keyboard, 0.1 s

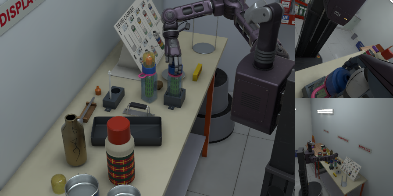R 105 998 1555, 0 100 0, 14 0 -99, 64, tips 13 1 105, 20 78 105, 5 78 105, -8 34 55, -18 33 50. Base. Camera 2030, -1 60 80, 100 1 0

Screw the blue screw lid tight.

> x2 thumb 0 2 0 index 0 -2 0 middle 0 -3 0
